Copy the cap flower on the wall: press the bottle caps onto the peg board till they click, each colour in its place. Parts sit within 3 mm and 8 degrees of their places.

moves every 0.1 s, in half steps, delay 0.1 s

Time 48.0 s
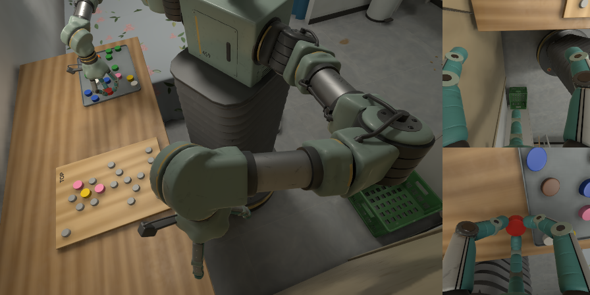C558 R376677431500600500537500593026t500479646i518510646m482510646e381602500 L489622282500600500425500566142t500582647i571459647m429459647e557574300

R509498352500514500500e441492344
R510496353500514500500
R509496352499516501500
R510498353499516501500
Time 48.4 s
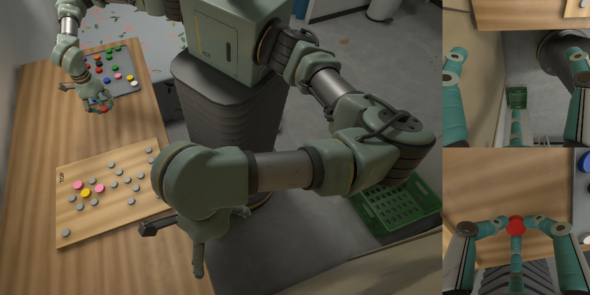C558 R377677407500600501545499589026t500479646i518510646m482510646e372601475 L490622283500600500425500566142t500582647i571459647m429459647e557574300

R509498352499514501500
R510498353499514501500
R509496352499514501500
R510496353499514501500
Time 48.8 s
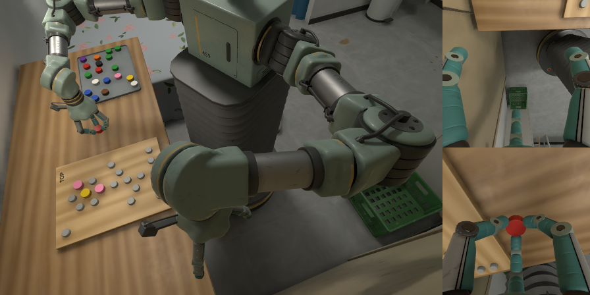C558 R378677382500600501552500585026t500479646i518510646m482510646e371602451 L490622282500600500425500566142t500582647i571459647m429459647e557574300

R510498353500514500500
R509498355500514500500
R507498356497516500500
R509500363497514500500
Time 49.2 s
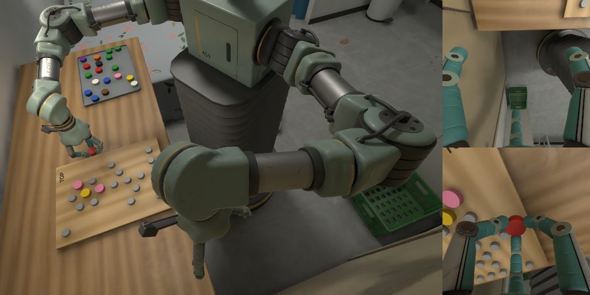C558 R379677358500600501559499581026t500479646i518510646m482510646e376604427 L490622282500600500425500566142t500582647i571459647m429459647e557574300

R506504384499512501500
R506508412499510501500
R504506449
hold
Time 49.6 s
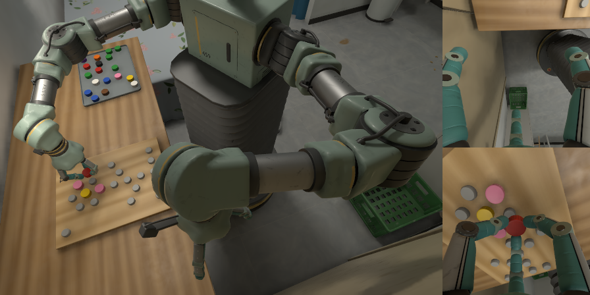C558 R380678341500600501564499577026t500479646i518510646m482510646e384606411 L490623282500600500425500566142t500582647i571459647m429459647e557574300

Rt500509496i489493494
hold
hold
hold
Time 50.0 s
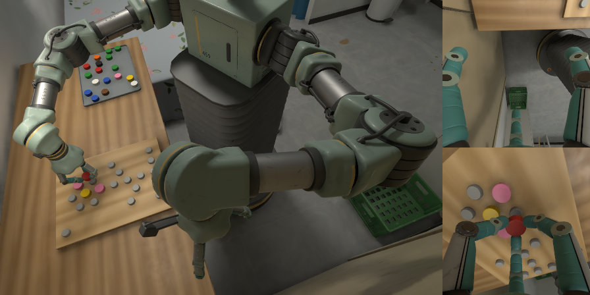C558 R380678340500600500564500577026t500479646i518509646m482510646e384606410 L490622282500600500425500566142t500582647i571459647m429459647e557574300

hold
R500498503
R498498504
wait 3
R498512504
R498526504
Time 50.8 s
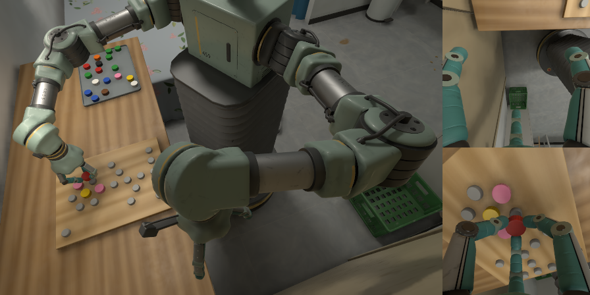C558 R380679340500600500564500577026t500479646i518509646m482510646e384606410 L490622282500600500425500566142t500582647i571459647m429459647e557574300

R500536503
R500536503
R501530504
R501526504m511492495
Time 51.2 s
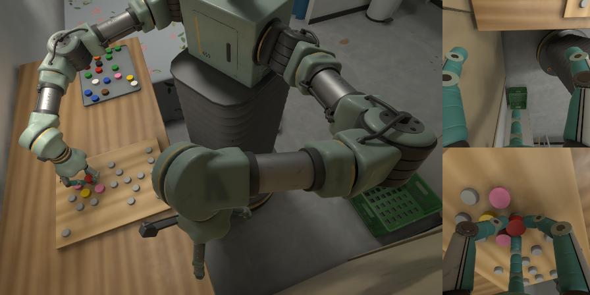C558 R379685340500600500564500577026t500479646i518509646m482510646e385610409 L490623282500600500425500566142t500582647i571459647m429459647e557574300

R501518504
R500512503
R500504503
hold
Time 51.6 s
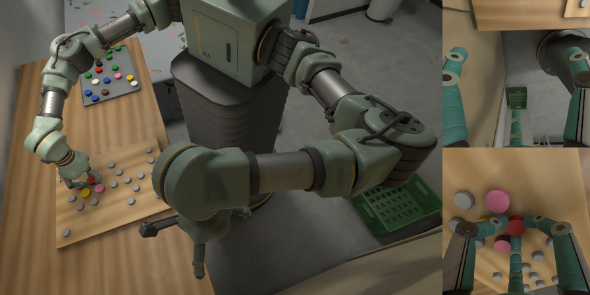C558 R379688340500600500564500577026t500479646i517510646m481510646e385612409 L490622282500600500425500566142t500582647i571459647m429459647e557574300

hold
R501504504t500519490i478487487m523486485
R501508504t500531480i464479471m537479469
R501514504t500536474i459476461m542476459
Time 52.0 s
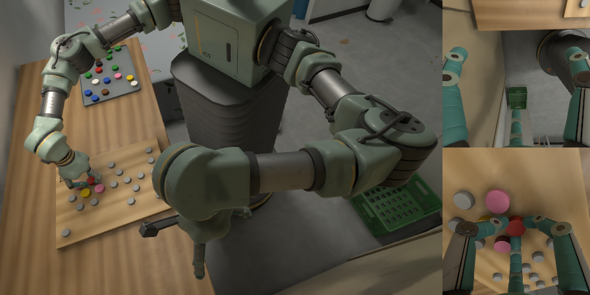C558 R379688340500600500564500577024t500480645i517509645m482510645e385612409 L490622282500600500425500566142t500582647i571459647m429459647e557574300

R501520504
R501526504
R501530504t500534476m540474461
R501530504t500533477
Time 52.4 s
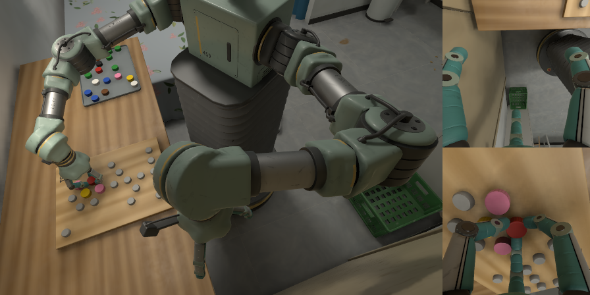C558 R379689340499600499564501577023t500481644i517510645m483511645e386613409 L490622283500600500425500566142t500582647i571459647m429459647e557574300

Ri459476460m541476461
hold
hold
R501518507t500518491i475486485m524485485
R501508507t500499500i499499500m500499500
